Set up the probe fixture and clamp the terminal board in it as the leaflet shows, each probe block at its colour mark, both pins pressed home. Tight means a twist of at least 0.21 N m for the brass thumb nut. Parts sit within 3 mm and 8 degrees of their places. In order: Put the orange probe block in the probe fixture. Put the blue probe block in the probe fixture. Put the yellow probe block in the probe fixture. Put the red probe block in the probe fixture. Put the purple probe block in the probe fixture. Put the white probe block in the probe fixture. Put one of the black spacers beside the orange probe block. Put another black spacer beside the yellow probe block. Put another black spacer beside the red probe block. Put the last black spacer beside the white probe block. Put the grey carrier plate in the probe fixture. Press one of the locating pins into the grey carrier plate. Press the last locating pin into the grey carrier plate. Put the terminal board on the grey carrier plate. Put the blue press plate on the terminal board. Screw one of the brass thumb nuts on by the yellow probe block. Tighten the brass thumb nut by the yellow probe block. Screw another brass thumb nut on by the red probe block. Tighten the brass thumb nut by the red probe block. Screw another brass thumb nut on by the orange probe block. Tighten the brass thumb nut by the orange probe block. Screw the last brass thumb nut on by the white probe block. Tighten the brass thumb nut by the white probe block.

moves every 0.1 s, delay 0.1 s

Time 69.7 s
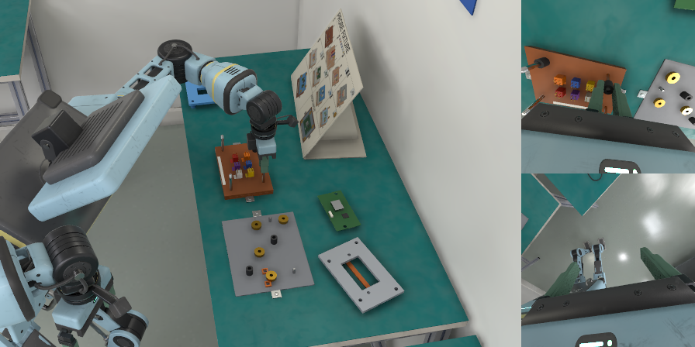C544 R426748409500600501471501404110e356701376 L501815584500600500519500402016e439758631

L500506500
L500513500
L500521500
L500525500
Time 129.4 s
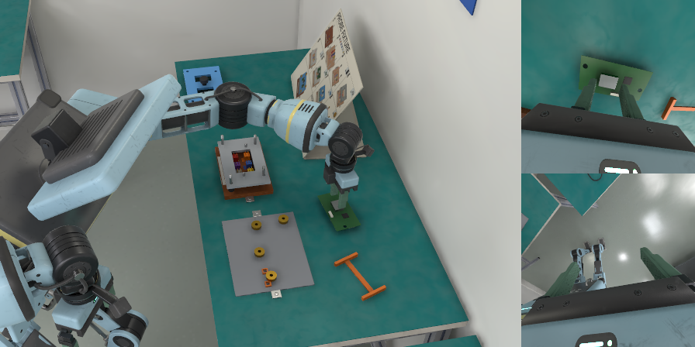C544 R426748409500600501471501404110e356701375 L551823560500600500533500406042e480763588

L500513500
L500511500
L500507500
hold
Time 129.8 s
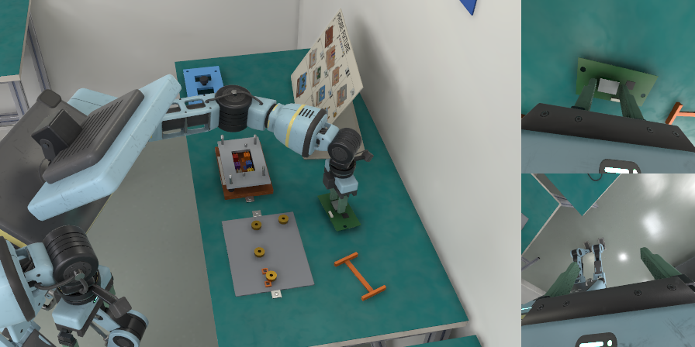C544 R426748409500600501471501404110e356701376 L552827560500600500533500406042e480765588

hold
L500500500500501500460
L500500500500501500460
L500500500500500500462
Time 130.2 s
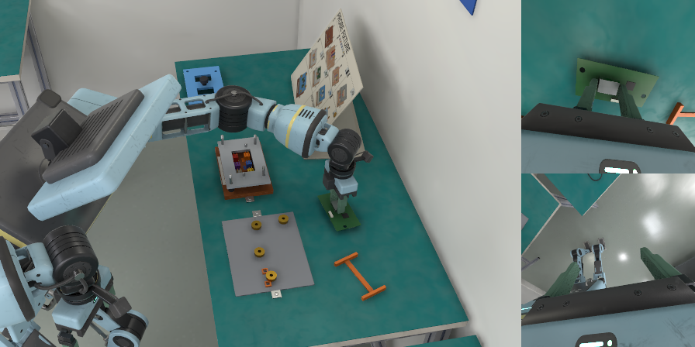C544 R426748409500600501471501404110e356701375 L552828560500600500532500405034e480766588

hold
hold
L496498502
L490495506e494494515
L482490512500501500500e488491526
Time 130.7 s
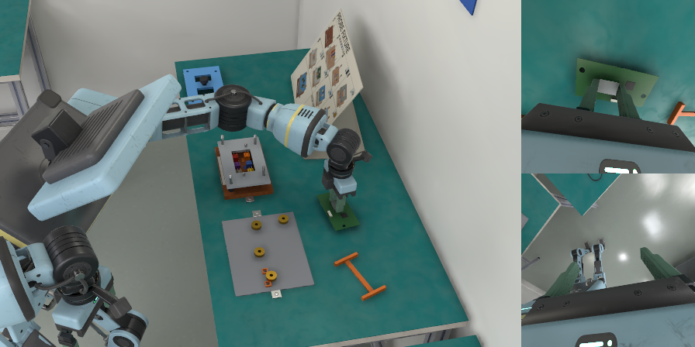C544 R426748409500600501471501404110e356701375 L550827561500600500532500405033e479765589

L474485517500502500500e481491535
L468482521500502500500e478491538
L465481522500502501500
L463481523500502501500
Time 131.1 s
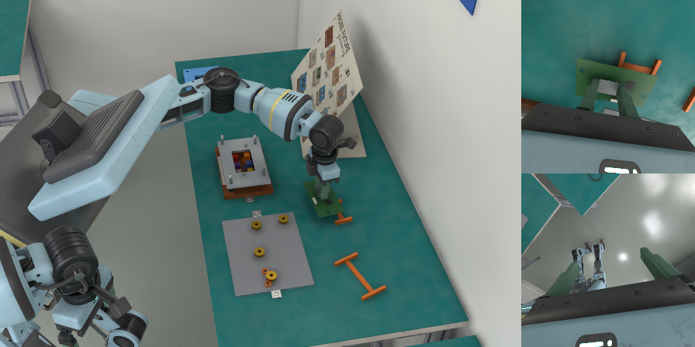C544 R426748409500600501471501404110e356701376 L539821568501600500530500405033e472761603

L464480523500502501500
L463481523500503501500
L464481523
L464481523500502500500
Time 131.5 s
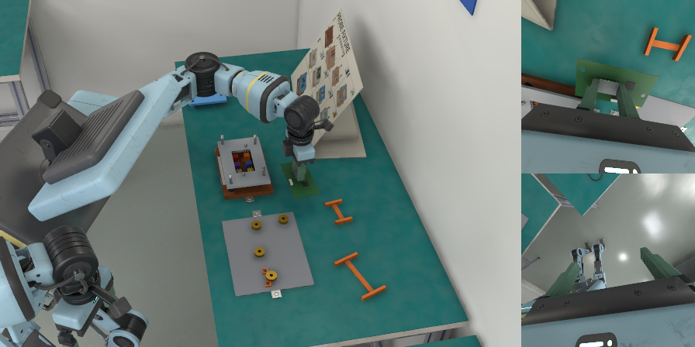C544 R426748409500600501471501404110e356701376 L523813578500600500527500404033e459759617

L464480523500502501500
L463481523500503501500
L463482524
L462485525500502501500
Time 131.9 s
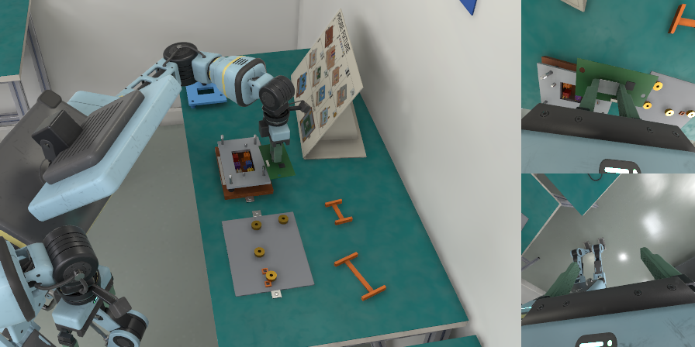C544 R426748409500600501471501404110e356701376 L507804588500600500523500403033e444758628

L462488524500503501500
L465495522
L468503520500502500500e464505511
L476515515e471506508
